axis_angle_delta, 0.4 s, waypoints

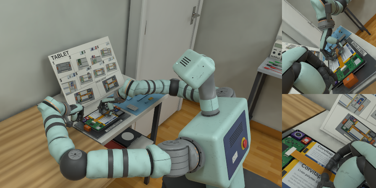R 619 32 14, -2 34 -94, 100 1 -2, 4, tips 15 26 91, 15 48 92, 5 37 53. L 615 185 73, 3 -32 -95, -8 94 -32, 0, tips 18 -37 67, 14 -41 105, 5 -37 62. Base. Camera -104 866 814, 46 -73 -52, -81 -58 10

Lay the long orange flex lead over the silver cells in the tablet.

right position: -0.1 -0.4 0.9; rotation: -0.20 -0.15 0.97 1.0; gripper: 0.7; thumb: 0.0 -0.3 0.0; index: 0.0 0.3 0.0; middle: 0.0 0.0 0.0
left position: 0.0 0.0 0.0; rotation: 0.96 -0.27 -0.01 0.1; thumb: 0.0 0.0 0.0; index: 0.0 0.0 0.0; middle: 0.0 0.1 0.0
base: 0.0 0.0 0.0
